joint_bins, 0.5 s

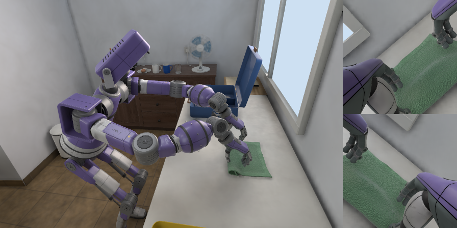R joints 110 21 -72 61 56 -65 32, 714 -89 50, -4 0 -100, 99 16 -4, 47, tips 15 16 125, 21 78 126, 4 78 126, -13 79 122. L joints 113 19 -78 62 57 -65 38, 711 74 49, -4 0 -100, -99 12 4, 45, tips 15 -18 124, 21 -77 125, 4 -77 125, -12 -79 122. Torso joints 341. Base. Camera 631 -801 690, -24 84 -49, 97 23 -7

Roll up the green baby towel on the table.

123 123 128 116 129 134 122 124 128 128 128 128 128 128 128 128 128 128 128 128 122 122 129 115 129 134 121 124 128 128 128 128 128 128 128 128 128 128 128 128 128 128 128 128
